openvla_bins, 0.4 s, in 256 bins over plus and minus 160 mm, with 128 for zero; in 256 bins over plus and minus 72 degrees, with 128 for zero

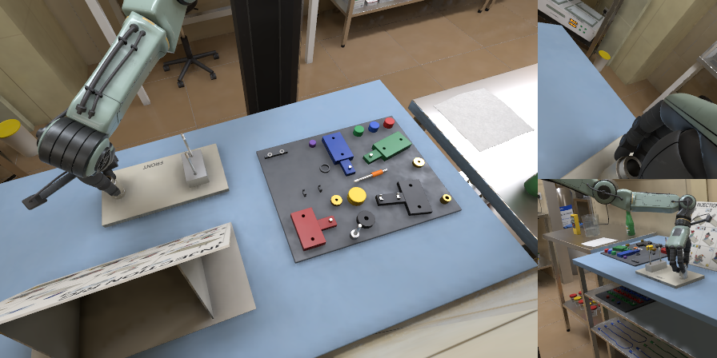R -366 11 645, 4 53 85, -66 -62 42, 24, tips 19 34 148, 31 77 150, 7 78 149, -13 52 68. Base. Camera 600, -4 -53 -85

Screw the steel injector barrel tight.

128 128 128 128 126 125 59 126 117 130 129 134 130 128 133 130 128 128 128 128 128 128
